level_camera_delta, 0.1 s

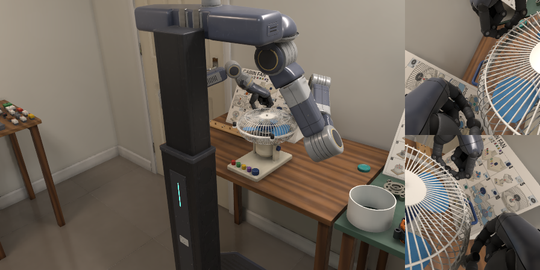R 361 631 1376, -1 100 7, -10 -7 99, 3, tips 16 34 106, 18 58 108, 6 45 63, -10 43 56, -22 42 51. L 230 636 1512, 7 100 0, -100 7 -4, 4, tips 18 -32 107, 18 -57 108, 7 -45 62, -10 -43 55, -22 -42 50. Base. Camera 811, -3 44 90, 100 6 0

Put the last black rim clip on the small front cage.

R500499499500500500497t501507497i502489494m500500500r500500500l501500500 L502500500500500500496t501490496i502509494m500500500r500501500l500500500 B500500500
